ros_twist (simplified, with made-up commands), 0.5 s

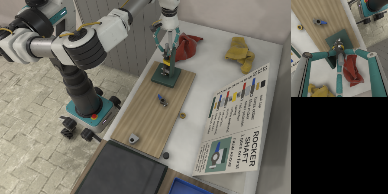R 502 203 197, 0 0 -100, -63 78 0, 24, tips 0 -16 199, 19 11 199, -15 8 199. Camera 843 -463 937, -33 45 -83, 85 53 -5

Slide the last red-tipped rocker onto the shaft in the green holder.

twist: {linear: {x: 0.000, y: 0.000, z: -0.017}, angular: {x: 0.00, y: 0.00, z: 0.00}}
gripper: {position: 0.010}
thumb: {thumb_x: 0.002, thumb_y: -0.016, thumb_z: 0.004}
index: {index_x: 0.030, index_y: 0.015, index_z: 0.011}
middle: {middle_x: -0.025, middle_y: 0.008, middle_z: 0.009}
